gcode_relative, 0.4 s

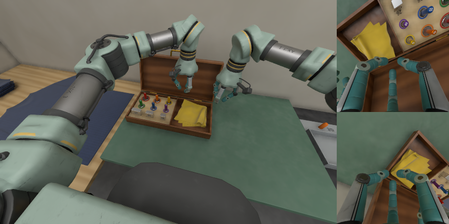R 579 -93 991, 0 6 -100, -11 99 6, 21, tips 0 -18 146, 16 9 146, -16 9 147. L 605 74 1003, 3 0 -100, -4 100 0, 25, tips 0 21 147, 18 -11 146, -18 -11 146. Base. Head 15 48. Camera 105 21 1385, 64 17 -75, 25 -97 0

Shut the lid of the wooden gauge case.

T1 G91 G1 X-65.1 Y-63.5 Z12.4 A-0.7 B-0.5 C6.2 S20.7
T2 G91 G1 X12.5 Y16.6 Z71.7 A2.5 B-8.6 C-12.9 S25.3
